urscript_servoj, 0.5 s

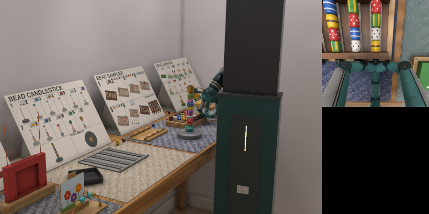R joints -38 2 86 45 -93 73, 276 271 29, 3 17 -99, 79 -61 -8, 0, tips 0 -8 136, 6 4 136, -7 4 136. Torso joints 799. Base. Camera -1734 -240 560, 91 34 -23, 36 -93 1
servoj([-0.6569, 0.0396, 1.5084, 0.7898, -1.6199, 1.2788])
rq_move(255)
set_thumb([0.000, -0.008, 0.136])
set_index([0.006, 0.004, 0.136])
set_middle([-0.007, 0.004, 0.136])
set_torso([0.799])
set_base([0.000, 0.000, 0.0000])

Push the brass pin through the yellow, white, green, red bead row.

servoj([-0.6380, 0.0132, 1.7403, 0.8083, -1.7778, 1.4149])
rq_move(222)
set_thumb([0.000, -0.018, 0.137])
set_index([0.015, 0.009, 0.137])
set_middle([-0.015, 0.009, 0.136])
set_base([0.000, 0.000, 0.0004])
